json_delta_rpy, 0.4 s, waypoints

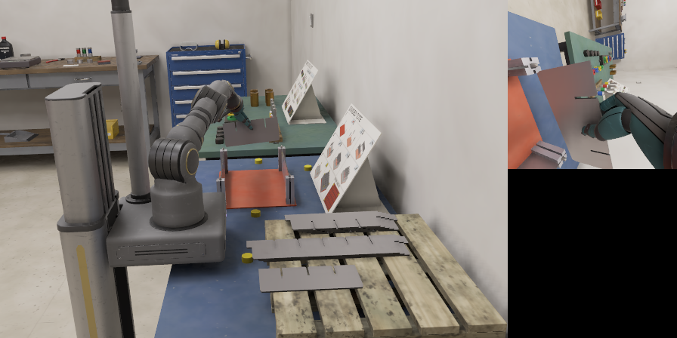R 268 662 963, 59 6 -81, -9 100 1, 0, tips 12 35 105, 19 45 105, 6 45 106. Base. Camera 220 -1253 1444, 3 95 -32, 100 -4 -3

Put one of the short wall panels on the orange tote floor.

{"arm": {"position": {"x": -1.3, "y": 0.7, "z": -13.8}, "rotation": {"roll": 1.7, "pitch": -0.8, "yaw": -1.7}, "thumb": {"thumb_x": -0.3, "thumb_y": 14.9, "thumb_z": -5.9}, "index": {"index_x": -1.4, "index_y": -6.1, "index_z": -3.0}, "middle": {"middle_x": -1.4, "middle_y": -7.7, "middle_z": -3.5}}, "base": {"forward": 0.1, "left": 0.0, "turn_left": 0.0}}
